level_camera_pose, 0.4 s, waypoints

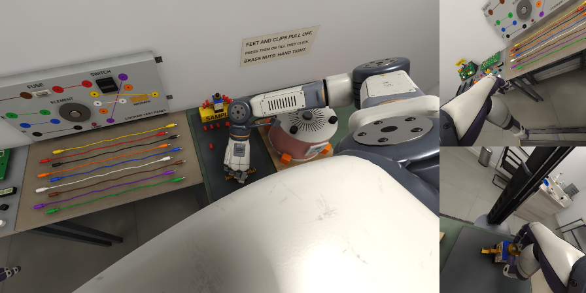R 69 673 289, -1 100 -1, -7 -1 -100, 17, tips 17 24 106, 17 70 108, 6 44 74, -10 40 66, -22 39 60. L -465 592 -56, 0 100 0, 56 0 -83, 96, tips 15 12 123, 21 -106 124, 4 -106 125, -13 -107 122, -28 -104 102. Base. Head -34 60. Camera 1524, 0 87 50, 100 0 0
R517668322499600499493499400017t500500500i500500500m500500500r500500500l500500500 L384648236500600500556500417096t500500500i500500500m500500500r500500500l500500500 B500500500 E500500

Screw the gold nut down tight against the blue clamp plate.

R518668322500600499572500431017m500500499 E499500
